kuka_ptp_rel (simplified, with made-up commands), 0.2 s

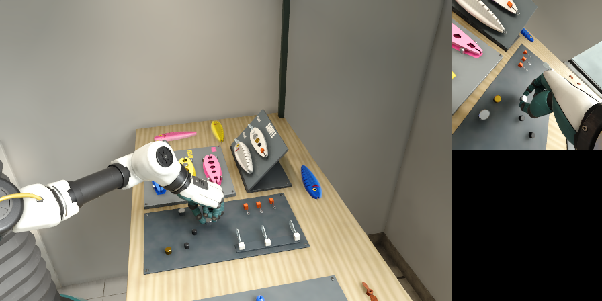R joints -12 43 91 11 -55 60, 371 -544 28, 0 0 -100, 70 -72 0, 5, tips 15 33 124, 15 61 125, 7 44 68, -10 40 60, -21 40 54. Torso joints 430. Base. Camera -148 -978 646, 69 49 -53, 56 -83 -4

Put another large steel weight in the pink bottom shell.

PTP_REL {A1 1.86, A2 0.58, A3 3.09, A4 0.87, A5 -4.59, A6 -0.39}
GRIP(0.0)
SET_middle({middle_x 0.0, middle_y 0.1, middle_z -1.8})
SET_ring({ring_x 0.1, ring_y 0.4, ring_z -1.1})
